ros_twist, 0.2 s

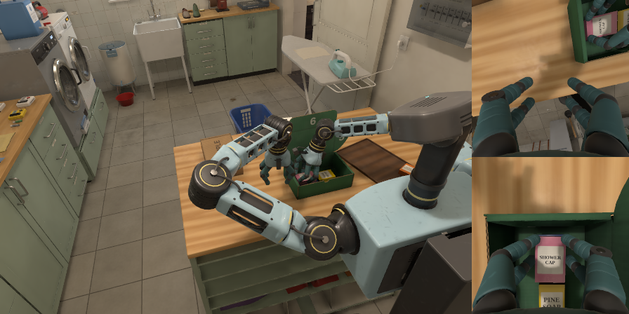R 511 60 939, 1 34 -94, 100 -1 0, 30, tips 18 -22 131, 19 24 131, -19 30 131, -19 -31 130. L 420 202 1051, 10 -3 -99, -26 -97 0, 50, tips 19 33 131, 19 -34 131, -19 -34 131, -19 32 131. Base. Camera -305 473 1756, 78 -14 -62, -24 -97 -8

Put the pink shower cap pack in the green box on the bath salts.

right_twist: {linear: {x: 0.000, y: 0.000, z: 0.000}, angular: {x: 0.00, y: 0.00, z: 0.00}}
right_gripper: {position: 0.056}
right_thumb: {thumb_x: 0.000, thumb_y: -0.110, thumb_z: 0.010}
right_index: {index_x: 0.000, index_y: 0.125, index_z: 0.010}
right_middle: {middle_x: 0.000, middle_y: 0.091, middle_z: 0.010}
right_ring: {ring_x: 0.000, ring_y: -0.091, ring_z: 0.010}
left_twist: {linear: {x: 0.000, y: 0.000, z: 0.000}, angular: {x: 0.00, y: 0.00, z: 0.00}}
left_gripper: {position: 0.051}
left_thumb: {thumb_x: 0.000, thumb_y: 0.000, thumb_z: 0.000}
left_index: {index_x: 0.000, index_y: 0.000, index_z: 0.000}
left_middle: {middle_x: 0.000, middle_y: 0.000, middle_z: 0.000}
left_ring: {ring_x: 0.000, ring_y: 0.000, ring_z: 0.000}
cmd_vel: {linear: {x: 0.000, y: 0.000}, angular: {z: 0.00}}
